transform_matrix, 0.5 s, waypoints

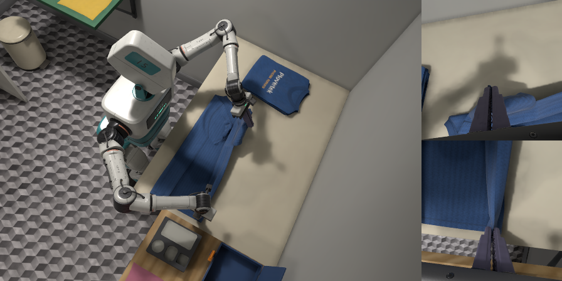R 535 -288 839, 0 0 -100, 100 1 0, 4. L 535 212 940, 51 0 -86, 0 -100 0, 3. Base. Camera 608 -597 2405, -12 39 -91, 87 49 9
right matrix: -0.006 1.000 -0.002 0.535 1.000 0.006 -0.002 -0.288 -0.002 -0.002 -1.000 0.839; gripper: 0.004
left matrix: 0.860 -0.003 0.510 0.535 -0.002 -1.000 -0.001 0.212 0.510 0.000 -0.860 0.940; gripper: 0.003
base: 0.000 0.000 0.000

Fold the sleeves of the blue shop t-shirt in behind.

right matrix: -0.004 1.000 0.002 0.517 1.000 0.004 0.000 -0.289 0.000 0.002 -1.000 0.829; gripper: 0.000
left matrix: 0.853 -0.002 0.522 0.488 -0.001 -1.000 -0.002 0.212 0.522 0.001 -0.853 0.891; gripper: 0.000
